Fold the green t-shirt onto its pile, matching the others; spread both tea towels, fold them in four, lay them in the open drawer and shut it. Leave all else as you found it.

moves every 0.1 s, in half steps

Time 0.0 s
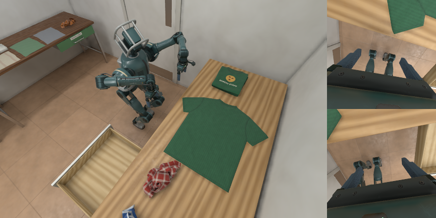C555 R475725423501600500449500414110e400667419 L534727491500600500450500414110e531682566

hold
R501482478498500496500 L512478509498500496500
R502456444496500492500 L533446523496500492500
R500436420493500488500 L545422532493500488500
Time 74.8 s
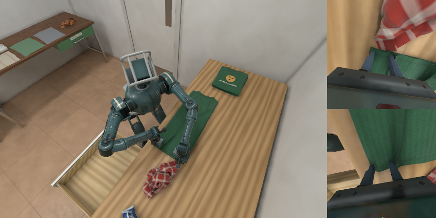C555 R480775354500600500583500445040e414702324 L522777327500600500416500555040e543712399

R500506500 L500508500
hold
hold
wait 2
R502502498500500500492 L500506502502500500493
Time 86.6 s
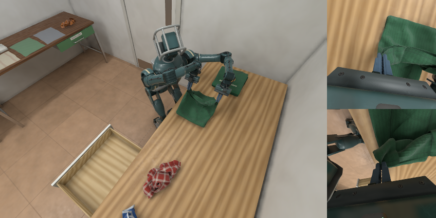C555 R548741464478592468583500444004e507671432 L601742429479592468417500555002e629704519

R503510512492500504500 L510510508492500504500
hold
hold
hold
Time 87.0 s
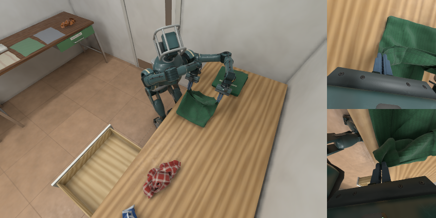C555 R549742466477590464583500444004e510671435 L603743430477591465417500555002e630705522

hold
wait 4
Re502508494
Re509524482
Re515540471
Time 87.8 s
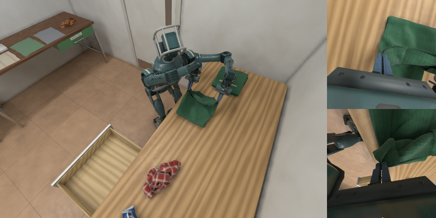C555 R549742466476591465583500444004e510673433 L603743430477591465417500555002e630705522

Re517550467
Re517554471
R500500502 L502502500498500502500
R500502504496500502500 L506504500496500502500e502500510
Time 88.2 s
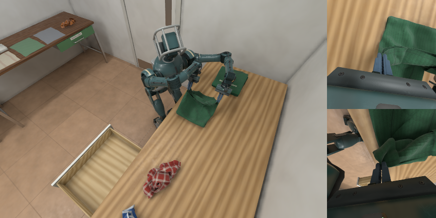C555 R549742466476590465583500444004e514682428 L603743430476590464417500555002e630706523

R498504508494500504500 L508504502494500504500
R498506510494500504500 L508504502494500504500
R498506510494500504500 L510506502494500504500
R498506508494500504500 L510506502494500504500
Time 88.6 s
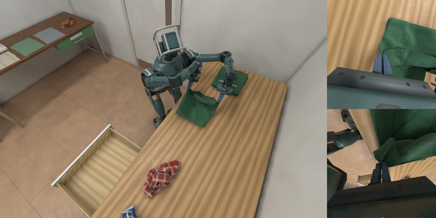C555 R548743468474588460583500444004e516682431 L605744430474588461417500556002e631707525

R498506508494500504500 L510506502494500504500
R498504508496500504500 L508506502494500504500
R498504510494498504500 L508506502494500502500
R498504510494500504500 L508504502494500504500
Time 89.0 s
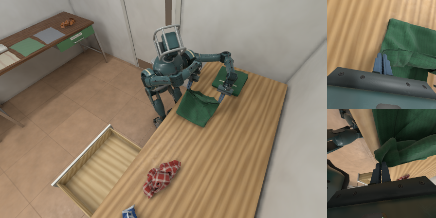C555 R548744470471585457584500445004e519682435 L606746431472586457417500555002e632709528

R498506510494500504500 L510504502494500504500
R498506508496500504500 L510506502494500504500
R498506508494500504500 L508506502494500502500
R498504510494500504500 L508506502494500504500
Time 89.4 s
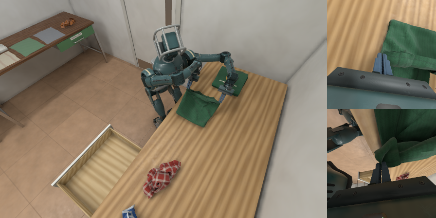C555 R548745471469583453583500445004e521683438 L608747431469583453417500555002e632711531

R498504510494500502500 L508504502494500504500
R498506508496500502500 L510504502494500504500
R498506508496500504500 L508504502494500504500
R498504510494500504500 L510506502494500504500
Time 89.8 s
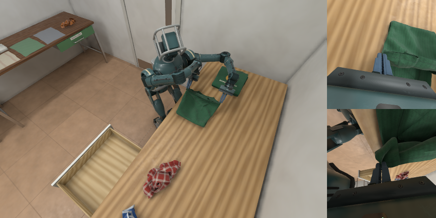C555 R547746473467580450583500445004e523683441 L610748432466580450417500556002e633713533

R500504508e511510512 L508504502
R500502504498500502500e506510502 L504502502498500500500
hold
hold
hold
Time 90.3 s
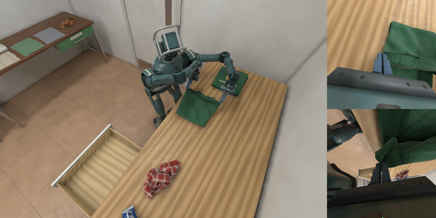C555 R547747474466579449583500445004e524685442 L611748432466579449417500556002e633714534

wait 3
R500500498 L498500496 B500500501
R500500494500502500500 L498500490 B498500503
R499500488 L495500482500502500500 B496501506
R499500484500504500500 L493500476500504500500 B494501509
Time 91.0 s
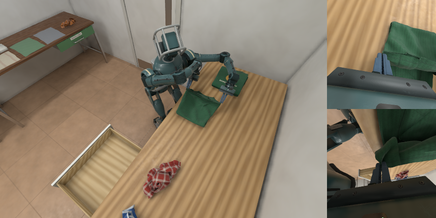C555 R547747474466579449583500445004e524685442 L611748431466579449417500555002e632714534

R499500478500504500500 L493498468498506500500 B492501511
R499500472500506500500 L490500460498506500500 B491502514
R497498470500508500500 L488498454500506500500 B489502517
R499500466500508500500 L488498448500506500500e490492444 B488502519
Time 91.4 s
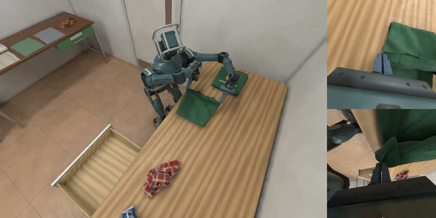C555 R547747474466579449583500445004e524685443 L610748431465579449417500556002e629714534

R496500462500508500500 L485498443500508498500e485490439 B486502521
R496500460500508500500 L483498439498508498500e483492435 B486503522
R496500458500510502500 L483500439498508500500 B485503523
R498498458500510500500 L483498437498508500500 B485503523
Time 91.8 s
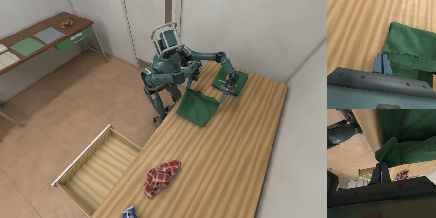C555 R547747474466579449583501445004e522685443 L611748431466579449417500555002e622713534

R498500456500510500500 L481500435500510500500 B484503524
R498500456500510500500e483494473 L481500435500510498500 B484503524
R498500456500510500500 L483500437500508498500 B484503524
R496500458500508500500 L483500439500508500500 B485502523
